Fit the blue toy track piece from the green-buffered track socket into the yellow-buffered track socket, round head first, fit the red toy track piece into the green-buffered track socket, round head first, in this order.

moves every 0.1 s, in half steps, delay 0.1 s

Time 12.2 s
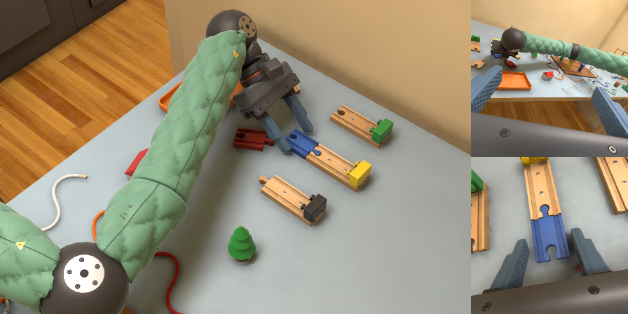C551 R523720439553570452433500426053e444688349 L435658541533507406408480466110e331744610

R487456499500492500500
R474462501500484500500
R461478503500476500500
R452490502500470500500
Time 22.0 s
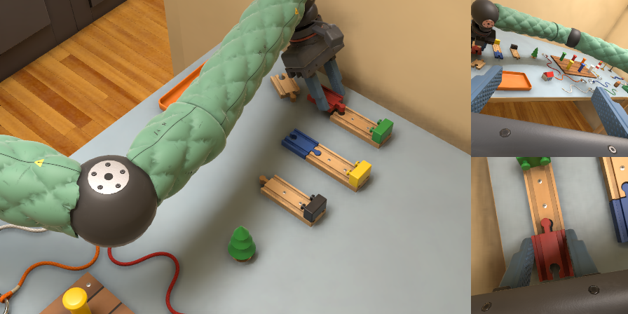C551 R540717459538586467434500425039e454667368 L435658541534507406408480466110e331744610

R498506497
R498504497499500498500
R499504498
R497504500500500500500
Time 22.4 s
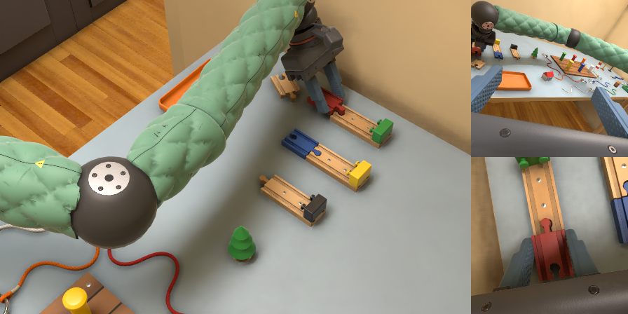C551 R540719459538586466434500425039e454667368 L435658541533507406408480466110e331744610

R497506500
R499510498
R499508498
R499508498
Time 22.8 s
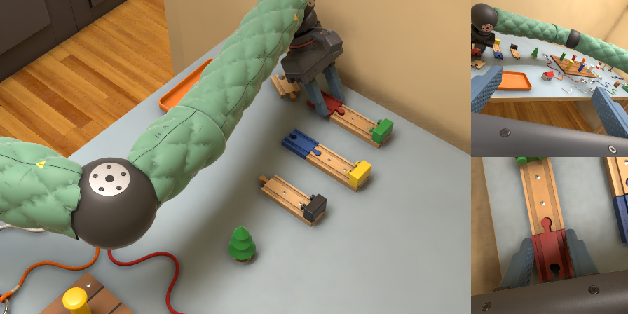C551 R540721459538586466434499425039e454668368 L435658541533507406408480466110e331744610

R499506498
hold
hold
R499498498
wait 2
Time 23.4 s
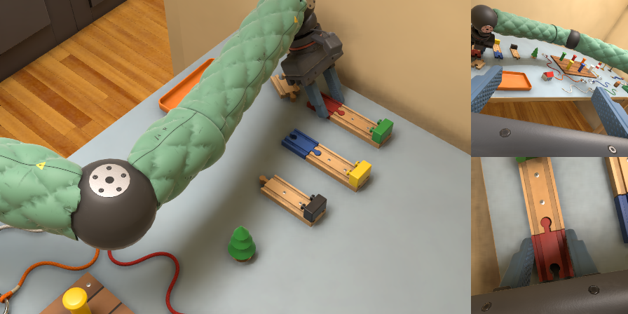C551 R540722459538586466434499425039e454669368 L435658541533507406408480466110e331744610

hold
R499498498500500500514
hold
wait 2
R496490498
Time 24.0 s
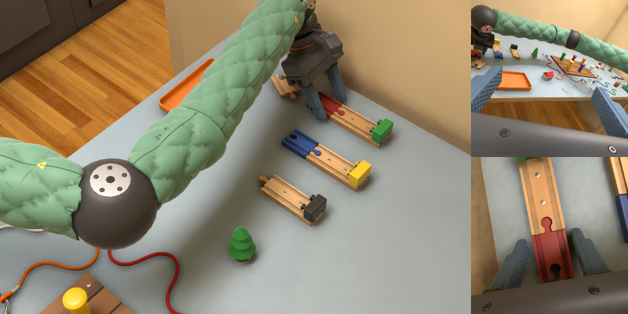C551 R540722459538586466434499425053e454669368 L435658541533507406408480466110e331744610

R496480498
R497468500
R497454500
R492440503
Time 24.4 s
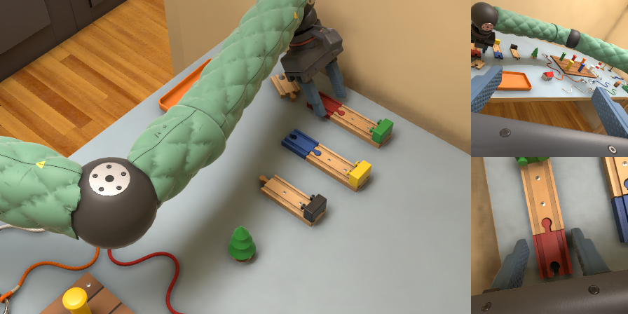C551 R539719459538586466434499425053e454668368 L435658541533507406408480466110e331744610

R487430509
R482430513
R482436513
R487448509
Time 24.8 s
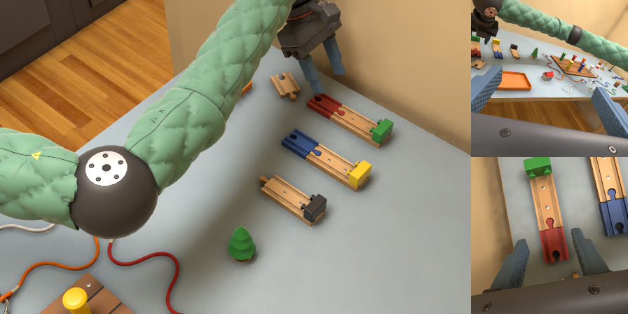C551 R537705461538586466434499425053e455662368 L435658541533507406408480466110e331744610

R490462507
R492476503
R496486501
R497494500
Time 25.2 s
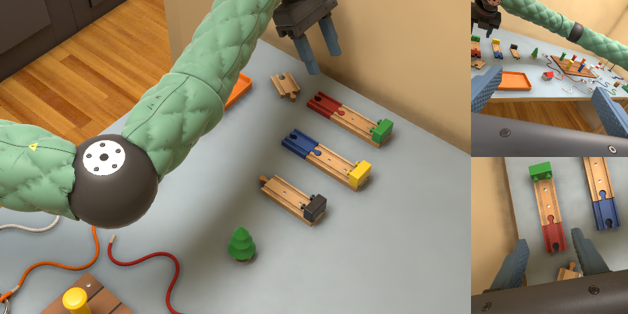C551 R535697463538586466434499425053e455658369 L435658541533507406408480466110e331744610

hold
hold
hold
hold
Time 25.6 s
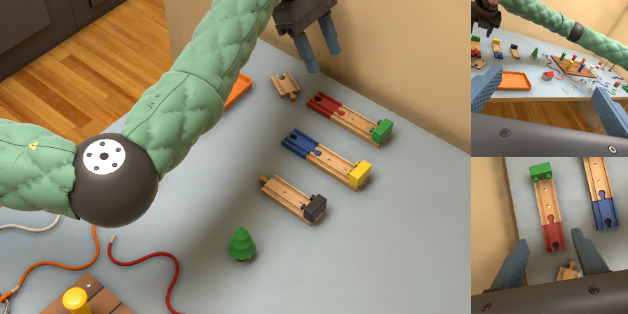C551 R535696463538586466434499425053e456658370 L435658541533507406408480466110e331744610

hold
hold
hold
hold
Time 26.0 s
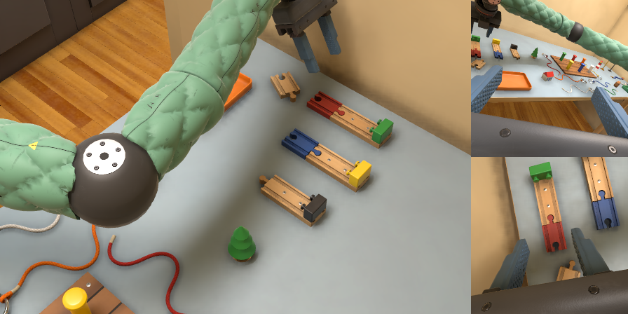C551 R535696463538586466434499425053e456658370 L435658541533507406408480466110e331744610

done
